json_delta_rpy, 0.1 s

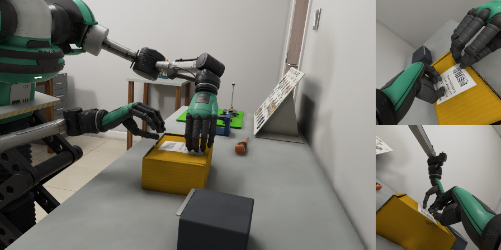R 467 -20 113, 87 4 -50, 49 12 86, 9, tips 14 36 123, 21 60 125, 4 60 125, -13 61 121, -27 63 110. L 563 -14 93, 1 -2 -100, -6 100 -2, 19, tips 18 -32 122, 21 -66 124, 4 -67 124, -12 -65 122, -27 -67 109. Base. Camera 714 -755 344, -22 94 -26, 97 24 8

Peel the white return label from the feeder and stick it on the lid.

{"right": {"position": {"x": -5.9, "y": -0.2, "z": 1.2}, "grip": 0.15, "index": {"index_x": 0.0, "index_y": 1.6, "index_z": -0.2}, "ring": {"ring_x": 0.0, "ring_y": 1.1, "ring_z": -0.3}}, "left": {"grip": 0.33}}
